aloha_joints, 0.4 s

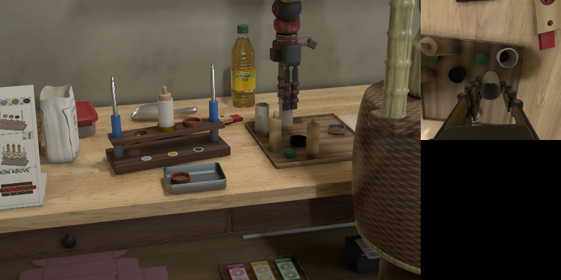R joints 0 32 37 81 0 31 -83, 620 4 108, -2 0 -100, 99 -12 -2, 40. Torso joints 329. Camera -885 1020 742, 82 -42 -39, -46 -89 -3
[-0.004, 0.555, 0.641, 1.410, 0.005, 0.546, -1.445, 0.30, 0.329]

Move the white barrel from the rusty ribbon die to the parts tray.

[-0.004, 0.561, 0.647, 1.408, 0.005, 0.529, -1.447, 0.23, 0.329]
